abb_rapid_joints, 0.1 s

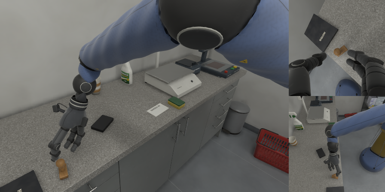R joints 118 -19 132 90 69 1 -52, 935 -253 114, 32 32 -89, -18 -90 -39, 61, tips 0 -43 177, 15 41 178, -15 41 178. Torso joints 701. Camera 640 176 629, 1 -85 -52, -100 -4 3
MoveAbsJ [117.5,-18.9,131.6,90.2,68.6,0.6,-52.2], vmax, fine, tool0;
g_MoveTo 61.3;
Set_thumb [0.0,-42.8,176.6];
Set_index [15.2,41.0,178.0];
Set_middle [-15.2,41.1,178.4];
Set_torso [701.2];

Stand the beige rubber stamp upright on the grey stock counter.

MoveAbsJ [120.6,-18.3,130.8,91.7,70.5,3.2,-53.2], vmax, fine, tool0;
g_MoveTo 66.9;
Set_thumb [0.0,-45.0,176.6];
Set_index [15.2,43.6,177.8];
Set_middle [-15.2,43.7,178.3];
